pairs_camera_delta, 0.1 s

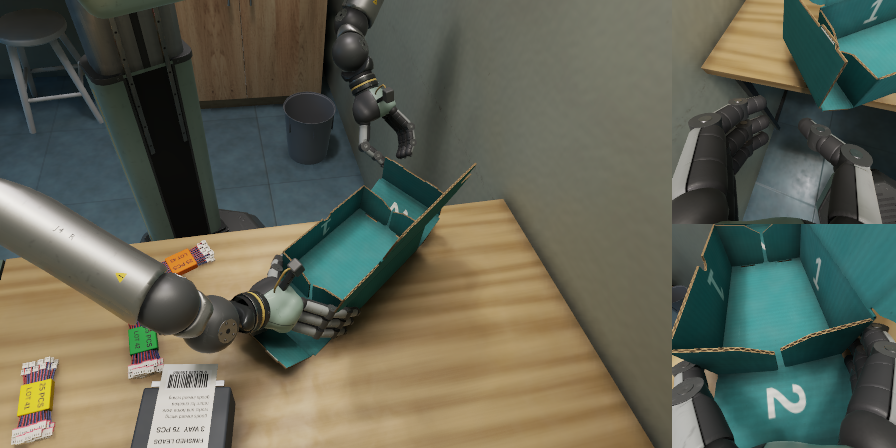R -34 119 786, 58 -7 81, 67 60 -43, 126, tips 0 -91 134, 23 79 143, 0 77 144, -23 78 144. L 123 -150 964, 40 91 15, -89 42 -20, 32, tips 0 25 144, 23 -27 146, 0 -24 147, -23 -25 146. Base. Camera 1515, 9 -63 -77

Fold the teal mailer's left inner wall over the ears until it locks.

R: position x=-2 y=+2 z=+4 rotation rx=+0.4 ry=-0.4 rz=+0.5 grip=-1 thumb thumb_x=+0 thumb_y=+14 thumb_z=+8 index index_x=+0 index_y=-11 index_z=+4 middle middle_x=+0 middle_y=-12 middle_z=+4 ring ring_x=+0 ring_y=-6 ring_z=+3 | L: position x=+12 y=+11 z=-10 rotation rx=+0.0 ry=-0.1 rz=-0.2 grip=+1 thumb thumb_x=+0 thumb_y=+0 thumb_z=+0 index index_x=+0 index_y=+3 index_z=+0 middle middle_x=+0 middle_y=+0 middle_z=+0 ring ring_x=+0 ring_y=+0 ring_z=+0 | base forward=+0 left=+0 turn_left=+0.0
